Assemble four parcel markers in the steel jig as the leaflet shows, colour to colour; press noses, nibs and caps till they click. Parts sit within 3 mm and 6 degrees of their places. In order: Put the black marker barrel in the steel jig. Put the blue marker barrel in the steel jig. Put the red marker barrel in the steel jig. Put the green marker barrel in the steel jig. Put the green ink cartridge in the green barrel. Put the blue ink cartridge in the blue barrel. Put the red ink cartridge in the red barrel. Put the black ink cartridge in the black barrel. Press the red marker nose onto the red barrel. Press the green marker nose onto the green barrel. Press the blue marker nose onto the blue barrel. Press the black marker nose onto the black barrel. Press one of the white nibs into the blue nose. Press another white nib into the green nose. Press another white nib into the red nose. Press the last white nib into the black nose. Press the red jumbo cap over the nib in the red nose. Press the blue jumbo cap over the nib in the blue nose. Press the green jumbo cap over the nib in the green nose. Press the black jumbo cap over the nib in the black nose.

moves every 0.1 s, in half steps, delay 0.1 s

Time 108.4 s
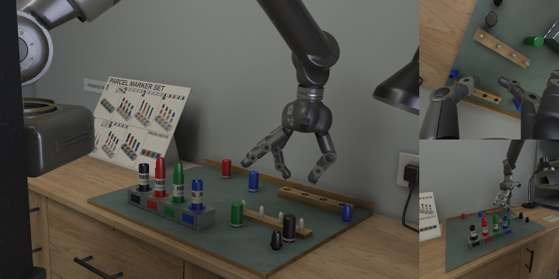C513 R556586540494600505405493529039t500468676i530625657m500530678r470625657e492459494

R602530498496504497500
R592534501497502499500
R580538500497502499500
R552536501
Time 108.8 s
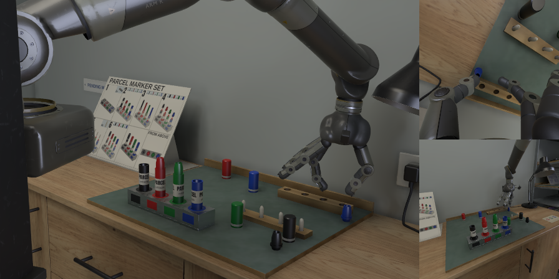C513 R574593540494600502405493531039t500468676i530625657m500530678r470625657e499476497

R521528503
R505514502
R502504499
hold
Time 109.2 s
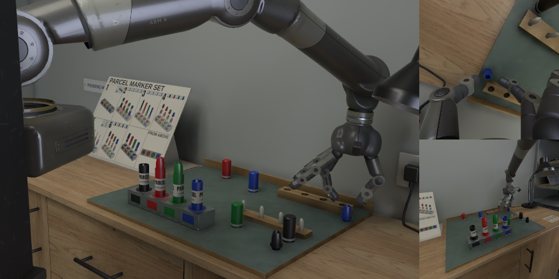C513 R579598540494600502405494532039t500468676i530625657m500530678r470625657e503488499

R500500500
hold
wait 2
R499520503t500505500m500496500
R499540503
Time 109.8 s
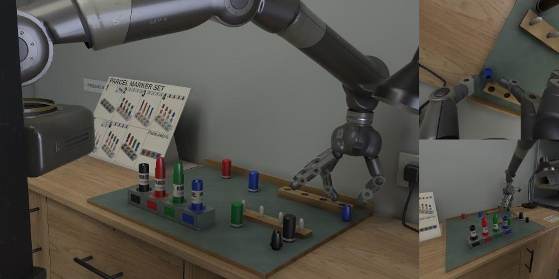C513 R580598540495600502405495532039t500468676i530625657m500530678r470625657e503487499

R499544503t500505500m500495500
R501532502t500505500m500496500
R499516498t500505500m500496500
R500504500t500505500m500496500
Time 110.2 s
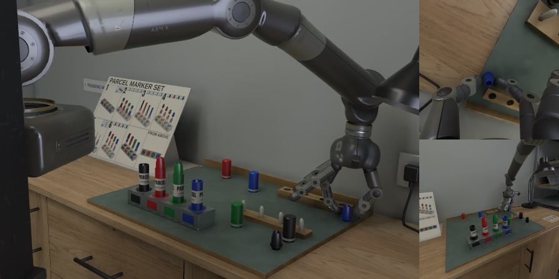C513 R579607540495600502405494532028t500473676i530625657m500525678r470625657e504494500

Rt500505500m500496500
Rt500505500m500496500
Rt500505500m500496500
Rt500502500m500495500
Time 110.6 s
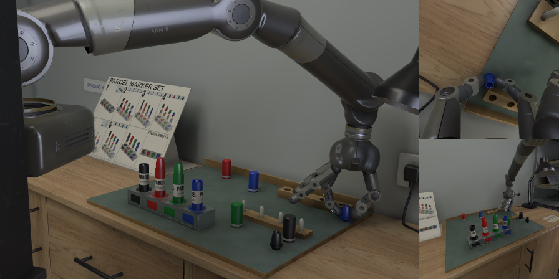C513 R580607540495600502405495532019t500479676i530625657m500521678r470625657e504494500

Rt500513494i500498501m500479491r500497503
Rt500528486i500495504m500458476r500493506
R497498499t500539477i500492506m500446460r500493506
R495486498t500537478i500492506m500447462r500492506
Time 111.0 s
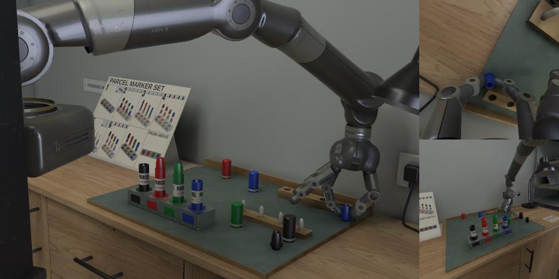C513 R580607540495600502405495532014t500481675i530622659m500518677r470622659e504494500

R486472498t500538478i500492506m500446462r500492506
R462462496500498500500t500537478i500492505r500492506
R436460494500496500500i500492505r500492505
R418458492500496500500i500492505r500492505
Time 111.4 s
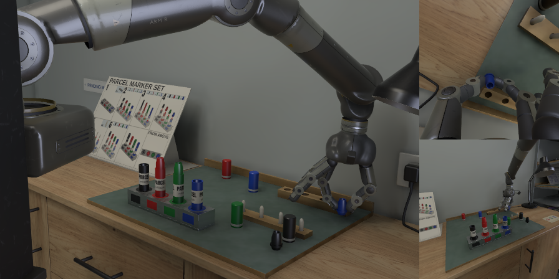C513 R575602540495600502405495531013t500482674i530613666m500518677r470613666e502485498

R410458489498494501500i500492505r500492505
R407460489499494503500i500492505r500492505
R406464491499494503500i500492504r500492505
R406464491499496503500i500492504r500494503
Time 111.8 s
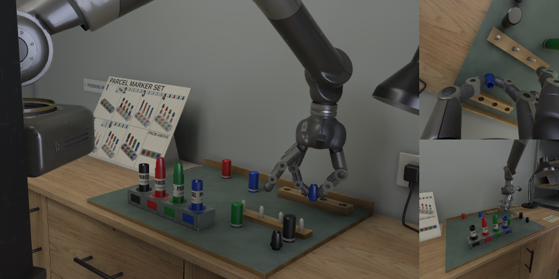C513 R556593538496600502404495527013t500482674i530604672m500518677r470604672e493462495

R406464491499496503500
R408464490499494503500
R408464490499494503500i500497501r500498501
R406464491499494503500
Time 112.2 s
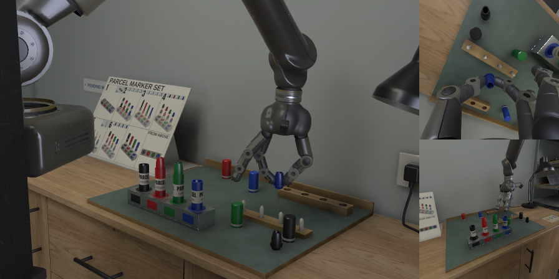C513 R533584535495600501403495523013t500482674i530596675m500518677r470597675e479443492

R406464491e437444491
R406462491498496501500
R406464491499494503500
R406470491499494503500
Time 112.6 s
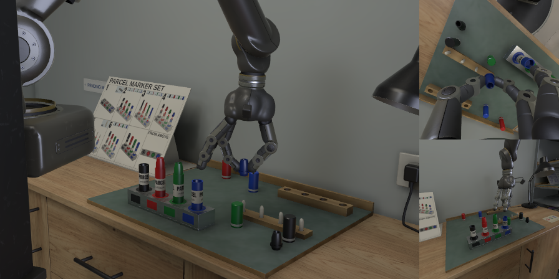C513 R512576533495600501402495519013t500482674i530594676m500518677r470596676e464431489

R410478489499494503500
R420500493
R439522495500496500500
R467528496
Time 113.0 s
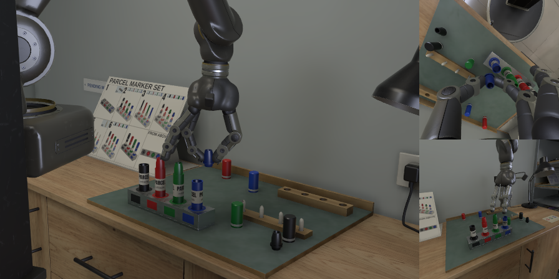C513 R494573531495600501401495516013t500482674i530594676m500518677r470596676e456426487

R488524499
R496516500
hold
R500502500
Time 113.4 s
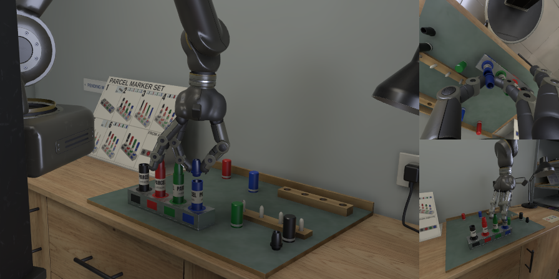C513 R490578531495600501401495515013t500482674i530594676m500518677r470596676e457427489

hold
hold
hold
hold
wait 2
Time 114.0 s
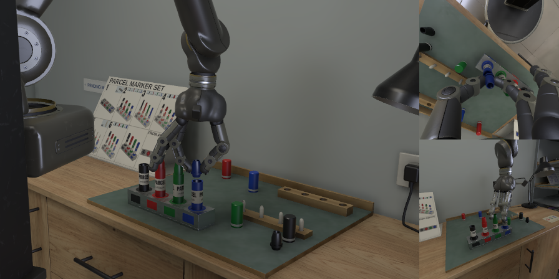C513 R490578531495600501401495515013t500482674i530594676m500518677r470596676e457427489

R502506499501500502500
R504514498
R504516500501500502500
R503514501
R500516500
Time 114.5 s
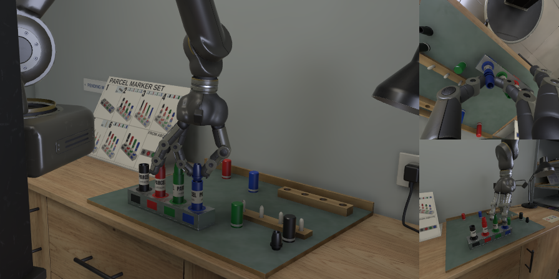C513 R490580531494600501401494515013t500482674i530594676m500518677r470596676e460428490

R499516498
R500516500
R497518499t500536479m500445461r500499500
R499522498
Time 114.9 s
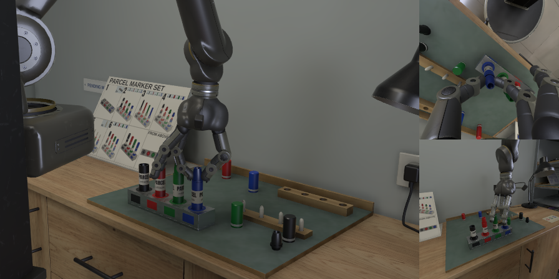C513 R491583531494600502401494515013t500482674i530594676m500518677r470596676e462430491

R499524498
Rm500445463
R499522498498500501500
hold
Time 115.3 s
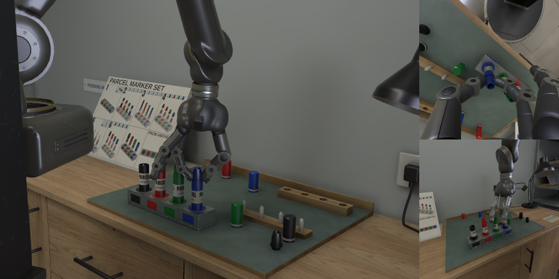C513 R491583531494600502401494515013t500483674i530594676m500519676r470595676e462430491

hold
R497512499t500519491m500468485
R497504499t500501500m500499500
R499500498t500499500m500501500
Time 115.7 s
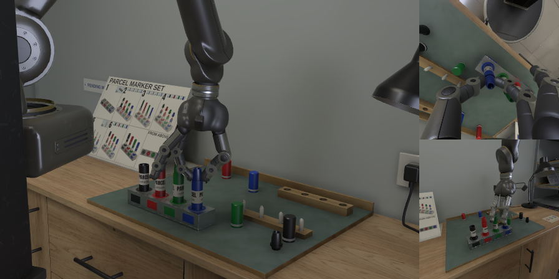C513 R491583531493600501401493515013t500482674i530594676m500519677r470595676e462430491

R499496498t500498500m500502500
R500482500t500497500m500502500
R500464500t500491500i500509496m500506500r500509496
R501440497500502500500t500487501i500519490m500509500r500517491
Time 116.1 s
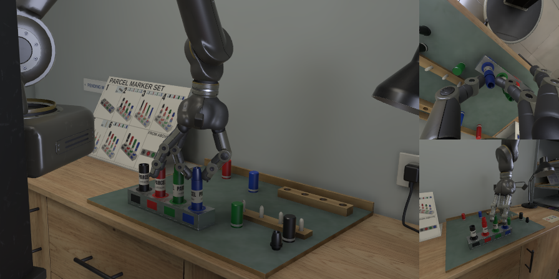C513 R490581531493600501401493515019t500480674i530594676m500522678r470595676e461429490

R507428492500506500500t500490501i500518490m500507500r500517490
R526446480500508500500i500516490r500516489
R547474465500510500500t500497501i500513491r500514489
R568506452498512501500i500511492r500512491
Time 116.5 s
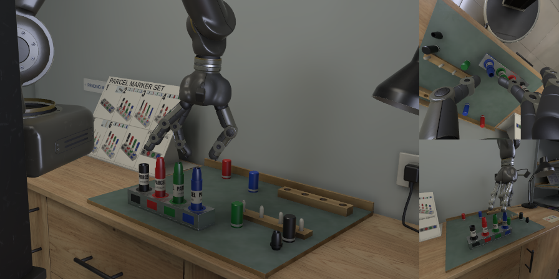C513 R493568529494600502402494518037t500469675i530613666m500530678r470612667e452423483

R579526443498514501500i500507494
R581534439500516500500i500503497r500504497
R582532436499516498500
R580532437499516498500i500505496
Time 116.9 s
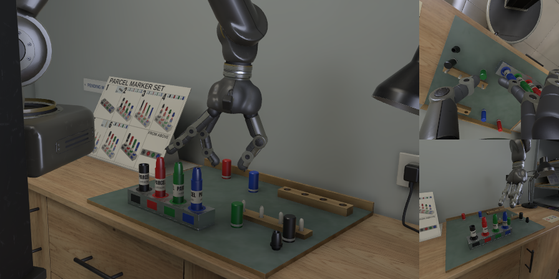C513 R512573515493600502405493530039t500468676i530621661m500530678r470625657e464428479

R579534440499514498500i500505496
R571544446499514498500
R560558454499514498500i500501499
R538572472501514497500
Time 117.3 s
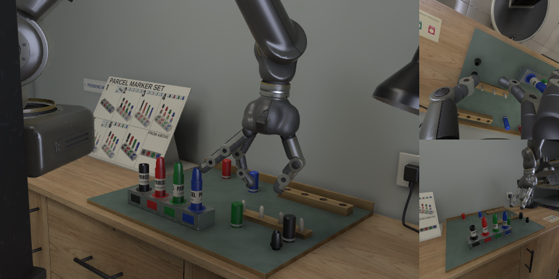C513 R527580503494600502408493539039t500468676i530625657m500530678r470625657e474435477

R516578487501512497500
R501560497499508498500
R497536504i500502498
R499518503
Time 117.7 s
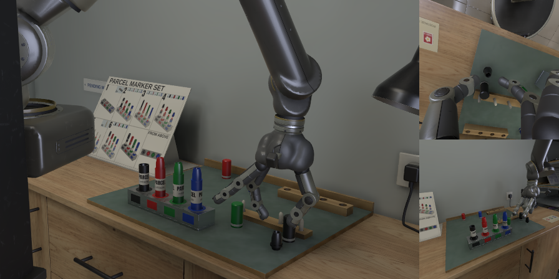C513 R532596499494600503412494547039t500468676i530623658m500530678r470625657e485444477

Re500502509
R500502500
R498500501
hold
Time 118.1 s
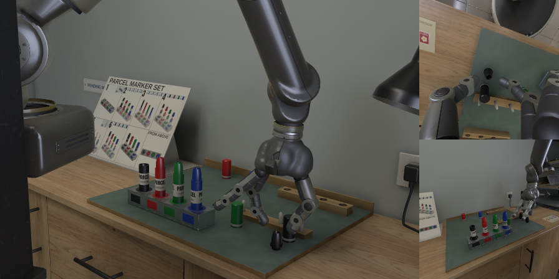C513 R532598499495600502412494548039t500468676i530623659m500530678r470625657e486446479

hold
hold
R498520501t500505500i500502498m500496501
R496540502
R499544503t500505500
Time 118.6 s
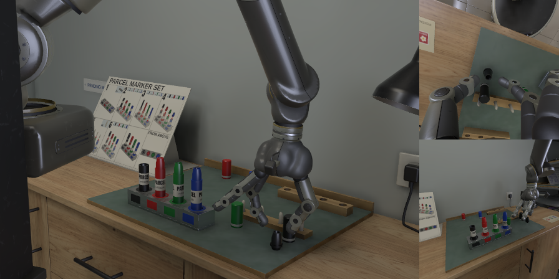C513 R531601500495600502412494548036t500469676i530623659m500529678r470625657e488449479

R501532502t500505500m500494500
R499516498t500505500m500494500
Rt500505500m500494500
Rt500505500m500494500
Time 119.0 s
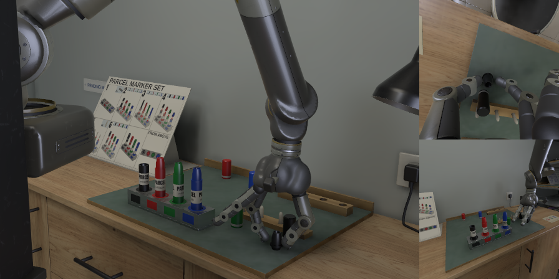C513 R531607500495600502412494548024t500475676i530622659m500522678r470625657e490452480

Rt500505500m500494500
Rt500505500m500494500
Rt500507497i500502498m500488495r500499501
Rt500522490i500499501m500466482r500496503
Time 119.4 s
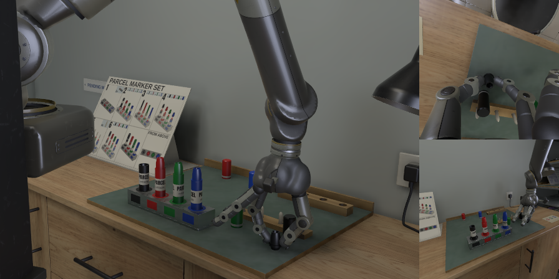C513 R531607500495600502412494548018t500478676i530622659m500519679r470625657e490451480

Rt500535480i500495504m500449464r500493506
R500498500t500538477i500492506m500446459r500492507
R500484500t500538478i500491507m500445460r500492506
R500464500i500492506r500492506
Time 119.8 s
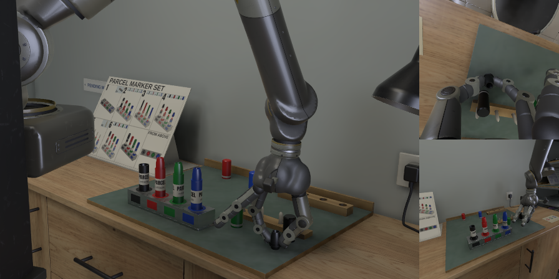C513 R531606500495600502412494548013t500481675i530616665m500517677r470618663e489450480

R500438500500498500500i500492505r500492506
R499416503500494500500i500495503r500492505
R496402504500492500500i500496503r500493505
R490400507500492500500i500494503r500497502
